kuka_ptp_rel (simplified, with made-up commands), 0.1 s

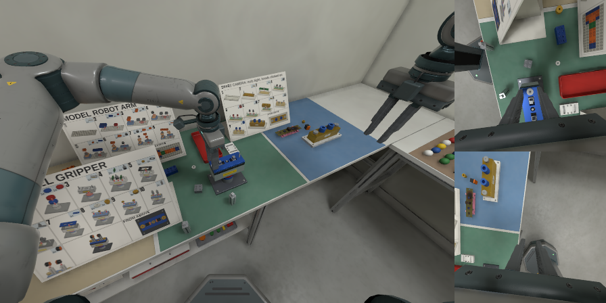R joints 110 70 -88 110 -76 107 108, 501 -440 306, 0 0 -100, -91 -42 0, 28. L joints 101 24 -102 112 -84 79 21, 527 53 151, 0 0 -100, 91 42 0, 37. Torso joints 729. Base. Head 0 46. Camera 137 -2 613, 69 0 -72, 0 -100 0

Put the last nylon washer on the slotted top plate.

R: PTP_REL {A1 0.01, A2 -0.05, A3 0.00, A4 0.01, A5 0.01, A6 0.01, A7 0.06}
L: PTP_REL {A1 1.95, A2 2.20, A3 1.08, A4 0.75, A5 2.21, A6 1.57, A7 -1.45}
